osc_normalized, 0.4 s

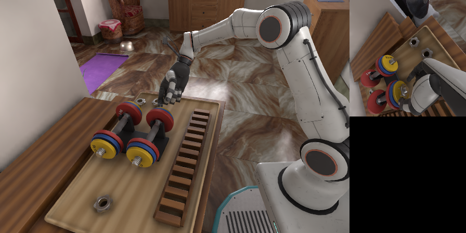R 518 -330 109, 18 95 -27, 45 -32 -83, 39, tips 21 25 176, 22 109 178, 9 62 105, -14 57 94, -30 56 85. Base. Camera 463 332 596, 2 -76 -65, -100 1 -4

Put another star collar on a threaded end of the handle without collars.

[0.066, -0.026, 0.135, -0.386, 0.233, -0.010, 0.39, 0.000, 0.000, 0.000, 0.000, 0.000, 0.000, 0.000, 0.000, 0.000, 0.000, 0.000, 0.000, 0.000, 0.000, 0.000, 0.000, 0.000, 0.000]
